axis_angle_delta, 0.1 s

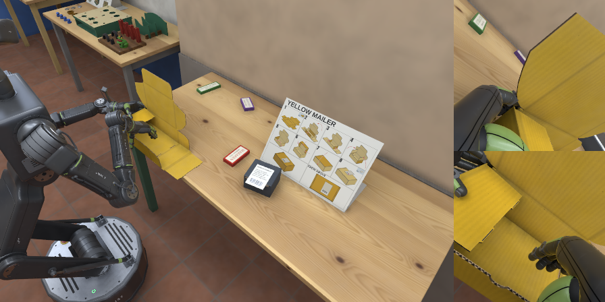R 404 -46 866, -3 8 -100, 99 14 -1, 92, tips 15 -8 124, 21 101 125, 3 97 127, -13 101 122, -28 100 105. L 499 109 883, 5 -100 -3, -100 -5 7, 96, tips 18 11 122, 21 -106 124, 4 -106 125, -12 -107 121, -28 -105 102. Base. Camera -9 -1101 1808, 48 54 -69, 75 -66 0

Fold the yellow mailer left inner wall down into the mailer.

right position: 0.1 1.9 3.8; rotation: 0.94 0.02 0.33 9.4; gripper: 9.3; middle: 0.1 0.4 -0.1; ring: 0.0 0.0 0.0; little: 0.0 0.1 0.0
left position: 0.1 0.0 -0.2; rotation: 0.38 -0.92 0.13 0.5; thumb: -0.5 -0.3 0.0; index: 0.1 0.0 0.0; middle: 0.1 0.0 0.0; ring: 0.0 0.1 0.1; little: 0.0 0.0 0.0
base: 0.0 0.0 0.0
